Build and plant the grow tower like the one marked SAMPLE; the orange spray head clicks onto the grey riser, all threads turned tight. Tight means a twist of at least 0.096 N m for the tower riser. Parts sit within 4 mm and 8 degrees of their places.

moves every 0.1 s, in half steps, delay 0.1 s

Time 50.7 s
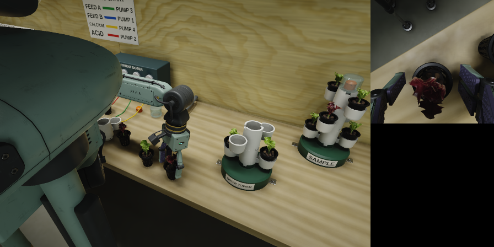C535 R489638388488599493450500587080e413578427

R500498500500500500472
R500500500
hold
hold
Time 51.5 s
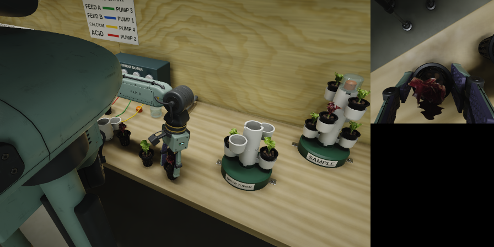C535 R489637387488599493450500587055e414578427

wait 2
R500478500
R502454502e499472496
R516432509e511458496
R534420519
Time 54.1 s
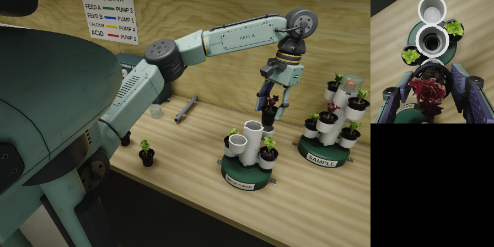C535 R566591399488599493450500587055e487555409

R500502500
hold
R500504500
R500516500
R498530502
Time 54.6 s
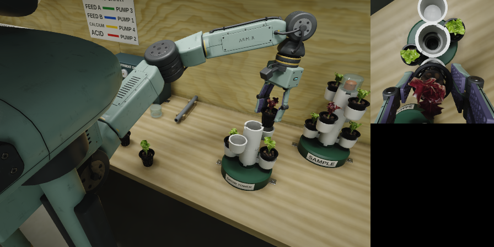C535 R566592399488599493450500587055e487556410

R498540502
R498542502
R500534500
R500526500
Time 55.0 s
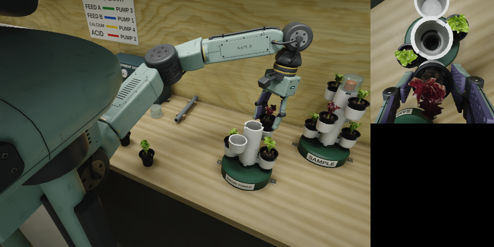C535 R566599399488599493450500587055e486560412

R500514500e496500503
hold
hold
hold
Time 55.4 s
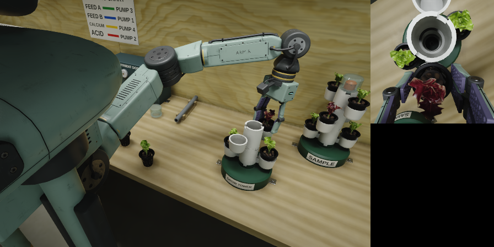C535 R566603399488599493450500587055e486561413

R500500500500500500519
hold
hold
hold
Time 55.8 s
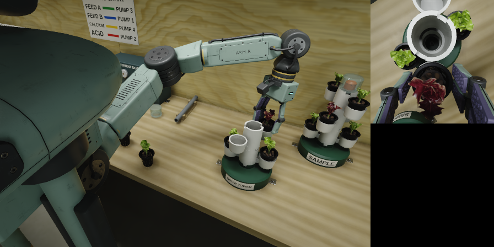C535 R566603399488599493450500587062e486561413

hold
hold
R500488500
R500468500
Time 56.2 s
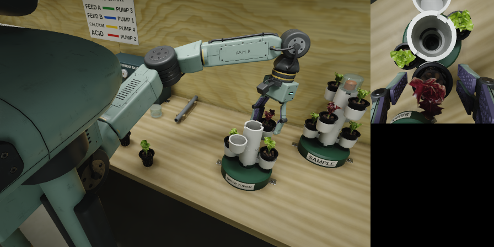C535 R566603399488599493450500587074e486561413

R498438500
R496414501
R479410506500500500506e489454484
R449422511502502498500
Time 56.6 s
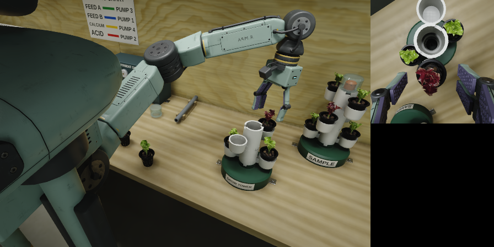C535 R566589399488599493450500587074e487556410

R420450518
R402490523502502498500
R397520526e390504547
R395532526500504498500e385508542
